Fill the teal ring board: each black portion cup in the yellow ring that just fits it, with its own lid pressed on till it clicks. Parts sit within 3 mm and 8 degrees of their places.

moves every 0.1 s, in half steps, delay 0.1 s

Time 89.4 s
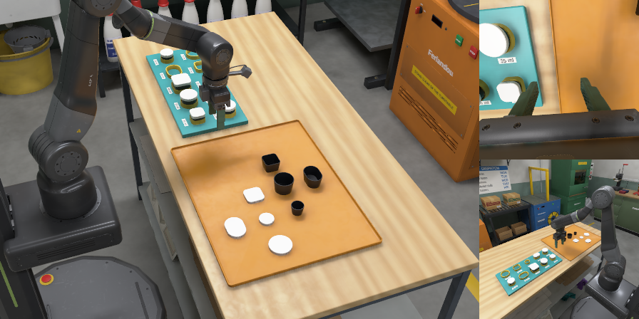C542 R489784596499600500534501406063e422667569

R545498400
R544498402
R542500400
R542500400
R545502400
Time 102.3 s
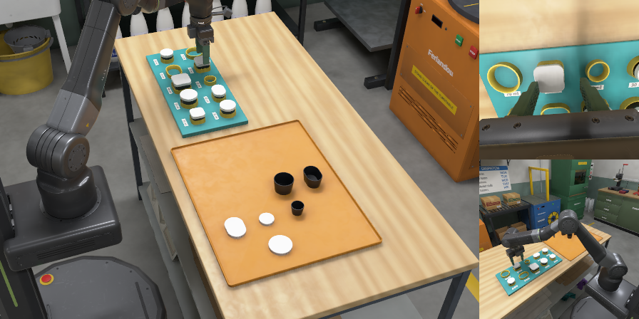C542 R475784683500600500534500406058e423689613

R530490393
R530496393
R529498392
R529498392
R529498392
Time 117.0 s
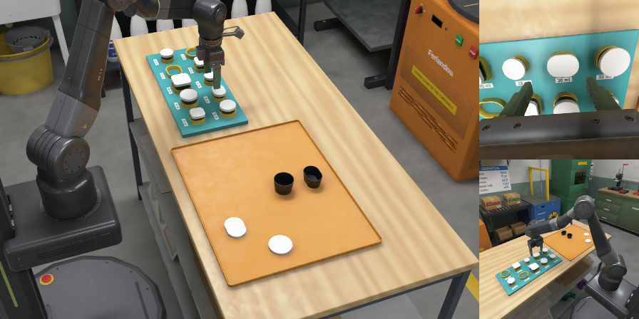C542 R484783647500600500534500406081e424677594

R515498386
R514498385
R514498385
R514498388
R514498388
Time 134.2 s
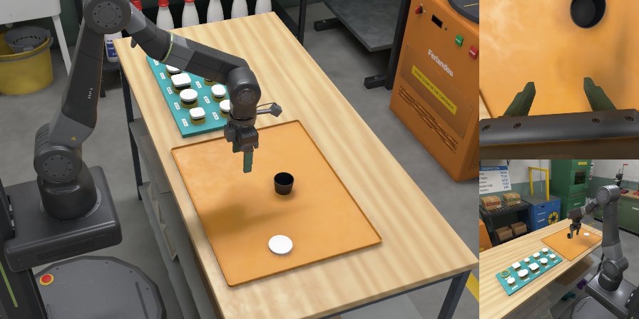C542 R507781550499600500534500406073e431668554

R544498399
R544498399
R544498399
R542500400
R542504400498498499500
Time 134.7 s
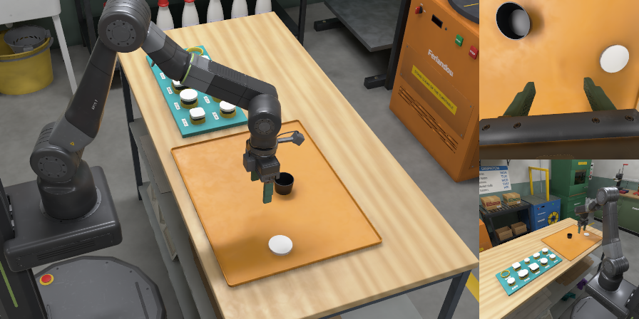C542 R519781522499600500534500406073e442672544

R541518405
R538534409
R530556429
R519568451
R508560478
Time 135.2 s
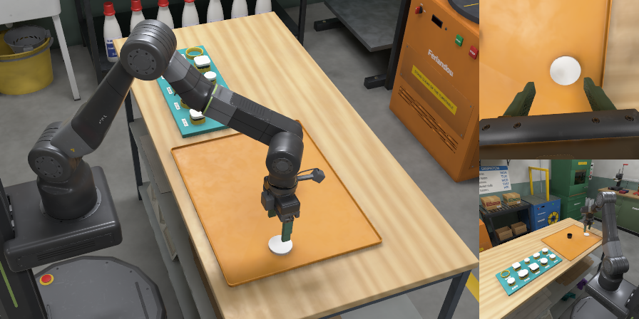C542 R529792498499600500534500406073e457684531

R502538494
R499518502
hold
hold
hold
hold
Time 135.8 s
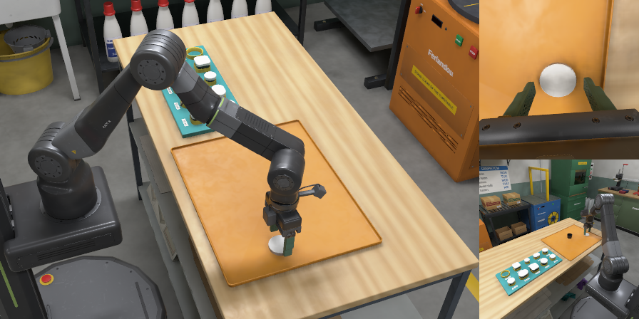C542 R529798497500600500534500406073e460687530

hold
R496498505
hold
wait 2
R497508500
R500518500
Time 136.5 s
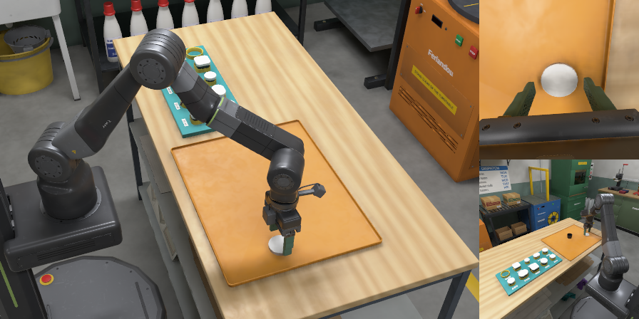C542 R529798498500600499534500406073e460687530

R500518500
R499512502501500498460
R497504500501500498460
R497502500500500500460
hold
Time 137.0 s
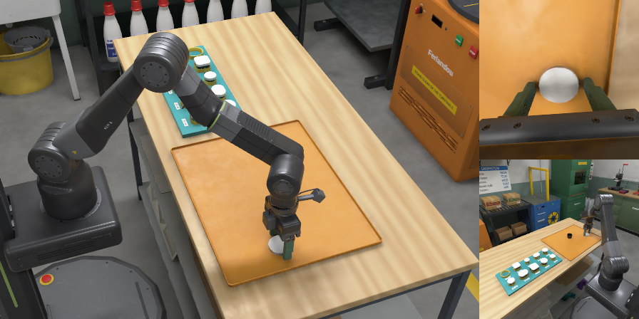C542 R529802498500600500534500406058e461688529

R499498502500500500460
R497498500500500500490
R497498500500500500490
R496498502500500500490
hold
R499498502
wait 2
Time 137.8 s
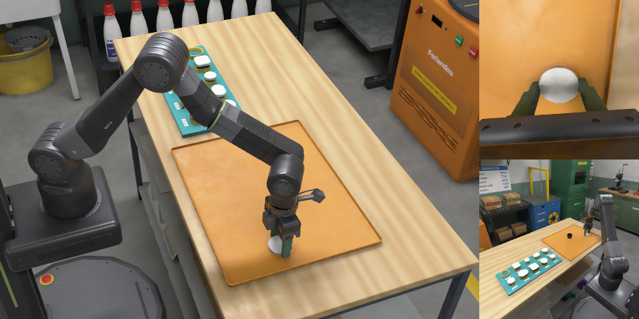C542 R529802498500600500534500406058e461688529

hold
R497484500
R497466503
R499438514
R500420531
R502420558
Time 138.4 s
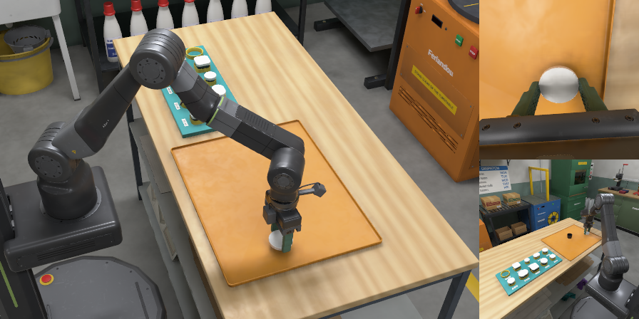C542 R529795499500600500534500406058e458686531

R504438583
R506462603
R506480610
R506494610
R506498610
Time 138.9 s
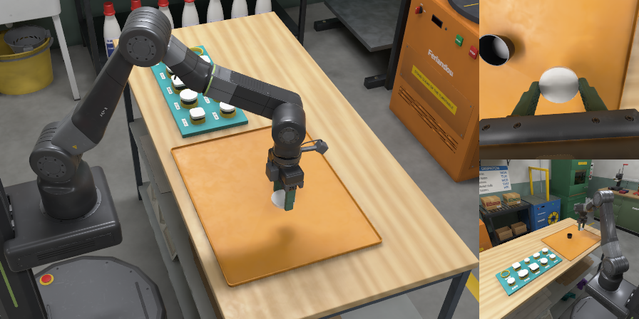C542 R531782521500600500534500406058e452679542

R505504607
R504508599
R503514569
R501514537
R500510513
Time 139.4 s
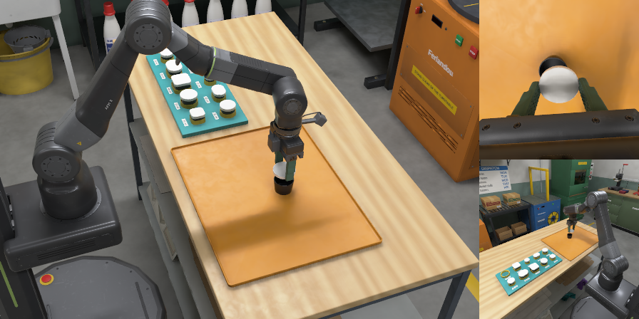C542 R533784548500600500534500406058e453680554

hold
hold
R497498500
R497500500
R497512500
R498524499
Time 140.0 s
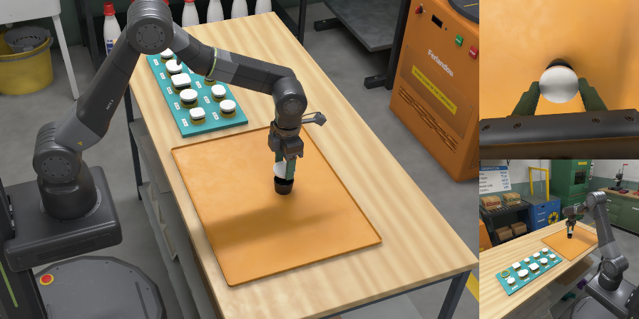C542 R534785548500600500534500406058e453680554

R500528500
R500526500
R497520500
R497516500
R497514500
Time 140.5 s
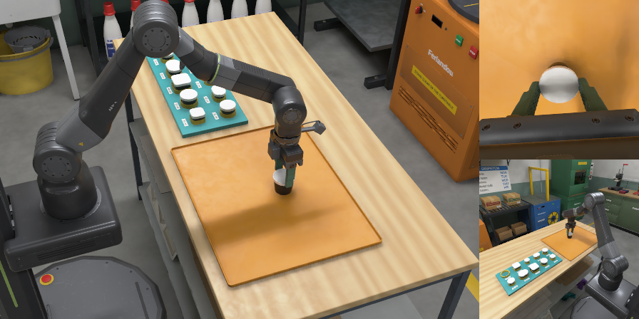C542 R534793548500600500534500406058e456683555

R499514502
R499514502
R499518502
hold
hold
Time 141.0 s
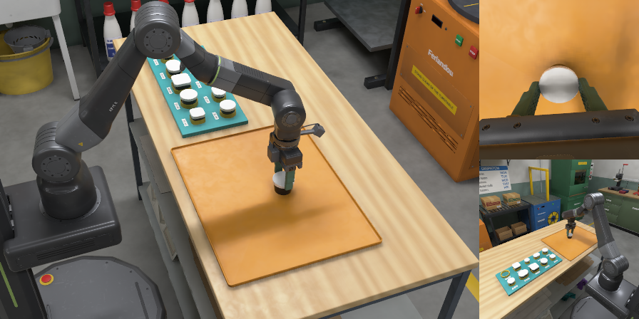C542 R534794548500600500534500406058e457684555

R500502500
R499486502
R496460505
R491434514
R478426539
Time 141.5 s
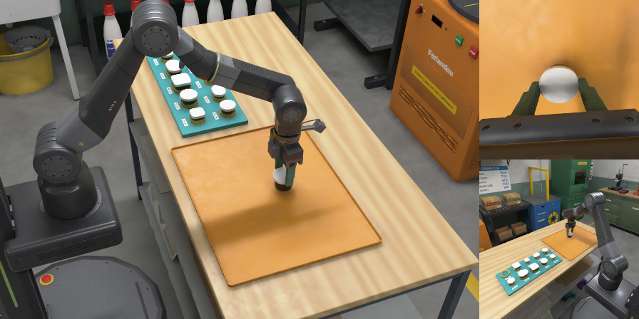C542 R533789549500600500534500406058e456682555

R468432567
R460454586
R456474595
R453490601
R453496601
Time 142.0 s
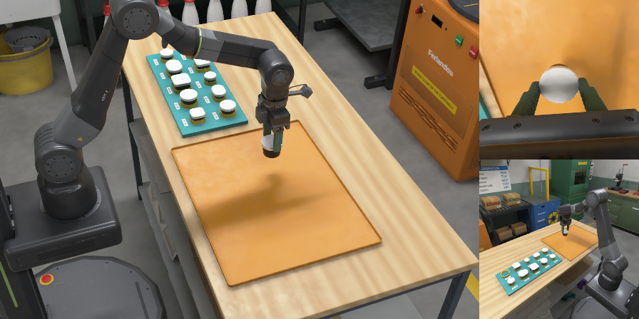C542 R525777569500600500534500406058e444675561

R453500601
R453498601
R453498601
R455498600
R455498600
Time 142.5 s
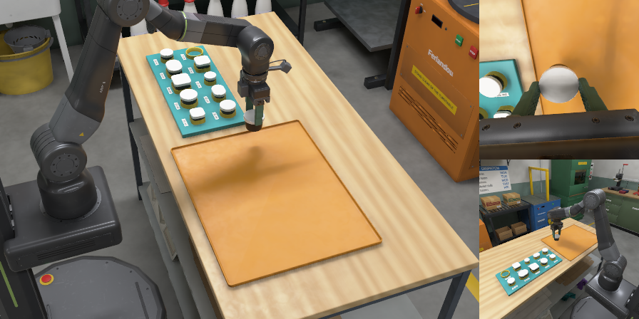C542 R513777597500600500534500406058e436673571

R455500600
R453500601
R453498601
R453498599
R453498599
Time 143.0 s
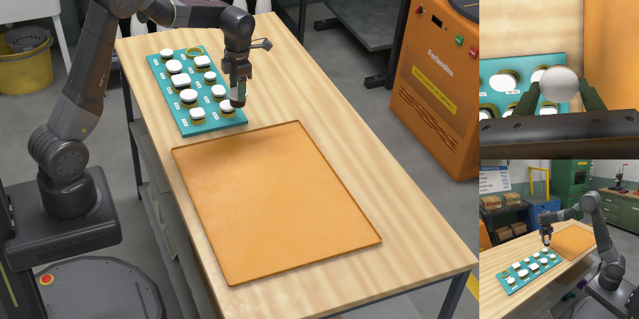C542 R500776627500600500534499406058e430675584

R455500600
R455498600
R455498600
R453498599
R455498600
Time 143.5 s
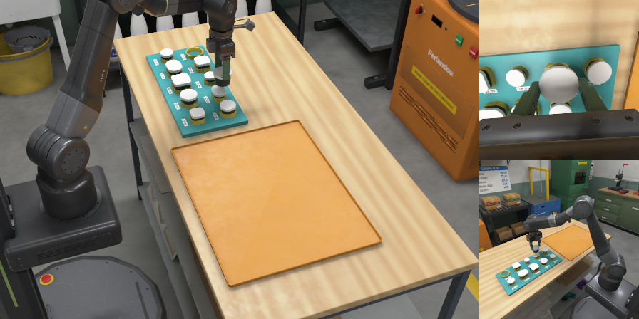C542 R489777654500600499534499406058e426680597

R455498600
R456500598
R454498597
R453498599
R455498600
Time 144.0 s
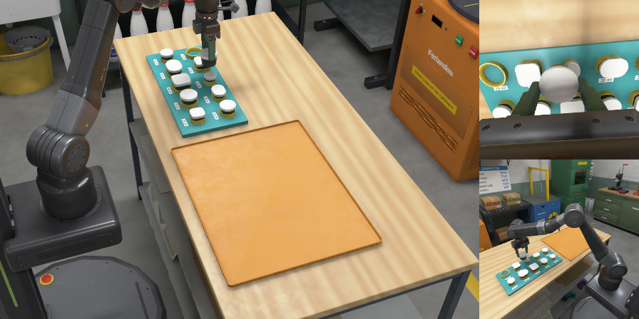C542 R478776679500600499534500406058e424687609

R456500598
R454502597
R457510591
R463516581
R476522555
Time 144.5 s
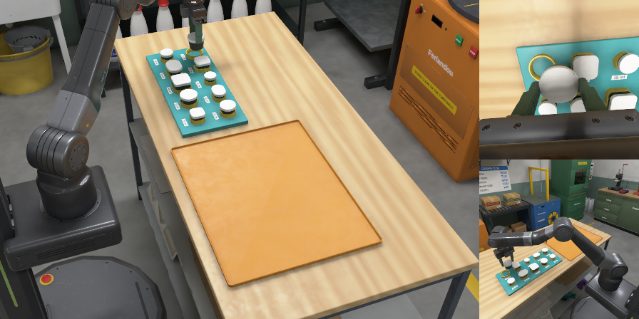C542 R467778705500600499534499406058e420701626

R486522527
R495512506
R498502499
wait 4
R499498494
hold
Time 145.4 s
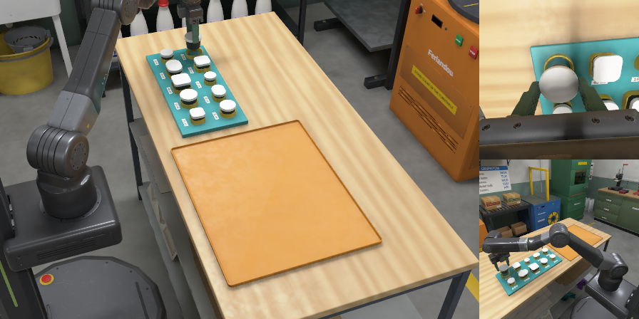C542 R465782711500600500534500406058e419709632

hold
R500498497
hold
R500500497
R501510498
R502522501
R502526501
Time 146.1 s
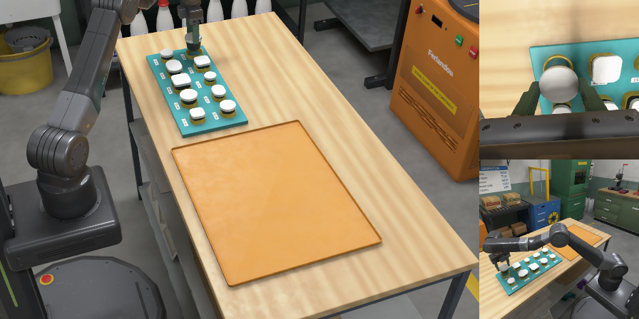C542 R465783711500600500534500406058e419709632

R501524498
R501522498
R500518497
R498512499
R498508499500500500514
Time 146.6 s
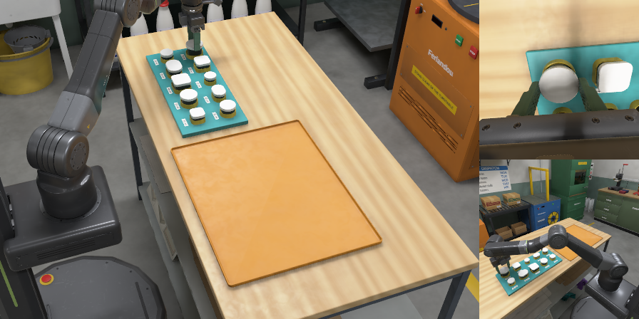C542 R466790711500600500534500406058e420711633

hold
hold
hold
hold
hold
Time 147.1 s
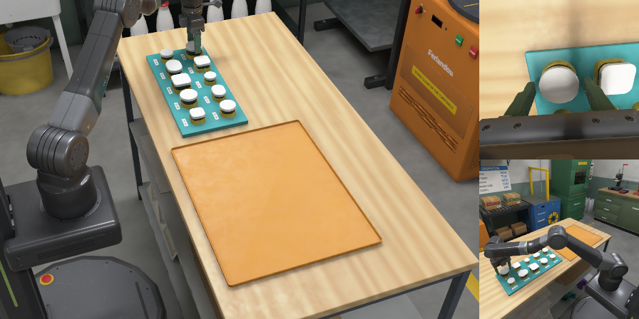C542 R466791711500600500534500406072e420712633

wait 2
R500486497
R498472496501500498538
R498448496
R495428496
R489410494
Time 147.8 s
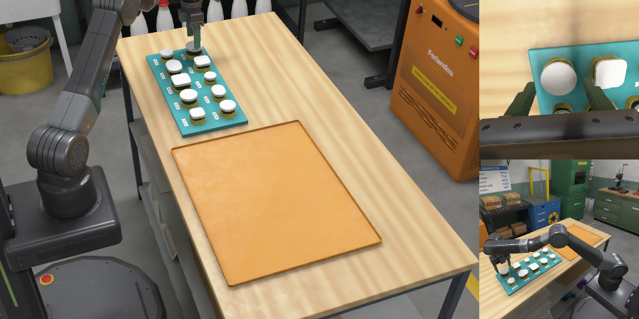C542 R466784711500600500534500406072e420710632

R479404491
R469404488
R461410484
R455420482
R454434481
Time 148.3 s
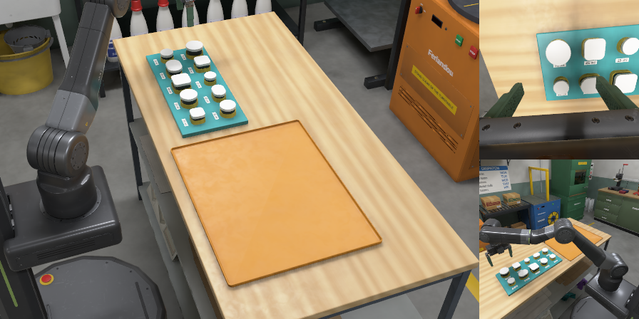C542 R458760709501600500535500406110e415701627

R463454482
R476472488
R488488493
hold
hold
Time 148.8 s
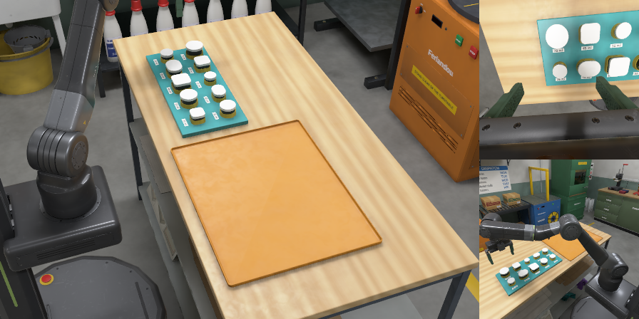C542 R451751706501600500534500406110e410694623

hold
hold
hold
hold
hold
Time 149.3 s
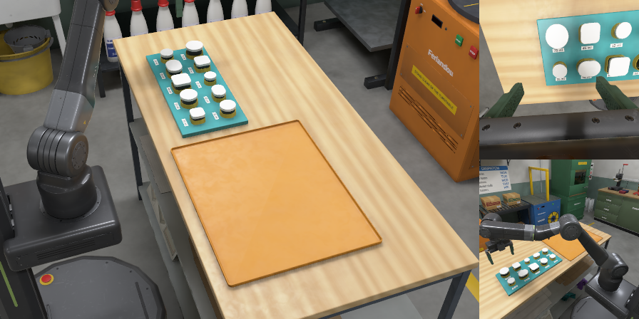C542 R451751706500600500534500406110e410694623

hold
hold
hold
hold
hold
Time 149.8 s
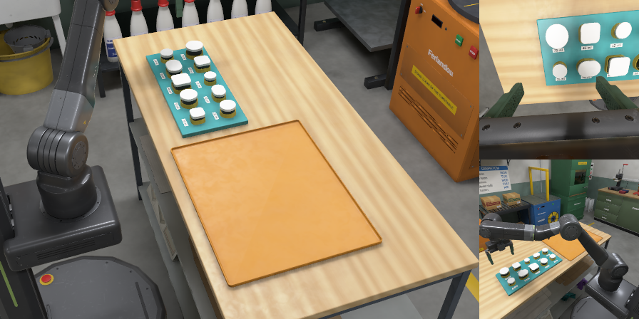C542 R451751706500600500534500406110e410694623

done
